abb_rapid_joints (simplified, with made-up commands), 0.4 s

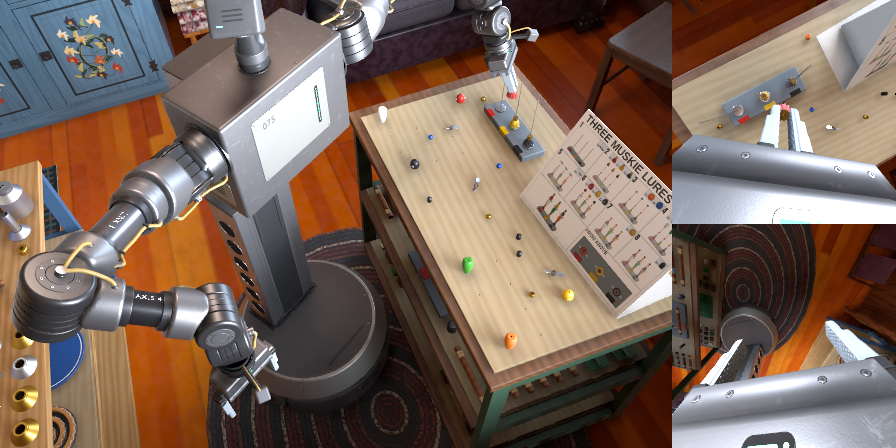R joints -41 122 21 131 -56 3 149, 365 -430 241, 0 0 -100, 0 -100 0, 110. L joints 104 108 -103 118 -71 -14 -64, 325 630 225, 37 12 -92, 32 -95 1, 13. Torso joints 807. Base. Camera 857 -604 1355, -44 41 -80, 76 64 -9
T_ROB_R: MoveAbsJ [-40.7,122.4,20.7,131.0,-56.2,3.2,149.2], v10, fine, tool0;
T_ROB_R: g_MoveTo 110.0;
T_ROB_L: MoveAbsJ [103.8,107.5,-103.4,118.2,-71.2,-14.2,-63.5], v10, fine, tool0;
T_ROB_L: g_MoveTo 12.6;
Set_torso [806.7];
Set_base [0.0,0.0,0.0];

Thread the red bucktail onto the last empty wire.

T_ROB_R: MoveAbsJ [-40.8,122.5,20.8,131.0,-56.1,3.1,149.3], v10, fine, tool0;
T_ROB_L: MoveAbsJ [88.4,114.8,-86.1,107.4,-70.2,-2.7,-79.4], v300, fine, tool0;
T_ROB_L: g_MoveTo 0.0;
